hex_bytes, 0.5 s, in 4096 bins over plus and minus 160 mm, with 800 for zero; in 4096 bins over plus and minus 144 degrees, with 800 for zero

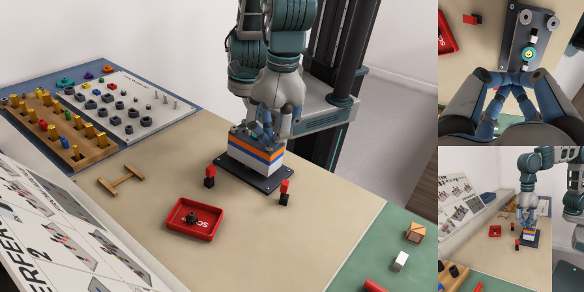R 123 407 583, 0 100 0, 97 0 25, 4, tips 0 -12 156, 12 0 157, 0 12 157, -12 0 157. Base. Camera 537, 2 60 80, 100 -3 0

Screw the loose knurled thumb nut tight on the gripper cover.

80280388B7FE80169FFFF800800800800800800800800800800800800800800800
